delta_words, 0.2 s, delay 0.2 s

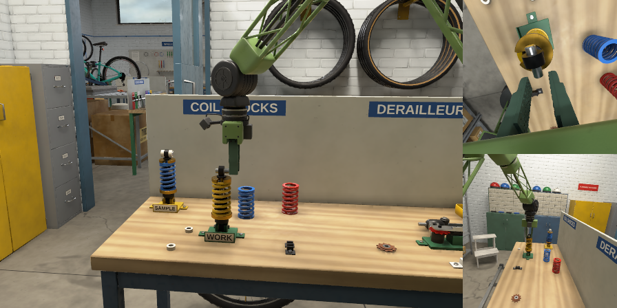R 8 253 932, 0 100 0, 11 0 99, 26. Base. Camera 429, 0 21 98, 100 0 0

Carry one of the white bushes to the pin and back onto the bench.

R right 9 up 18 near 39 tipnear 2 cw 2 tipright 6 open 4 B500500500
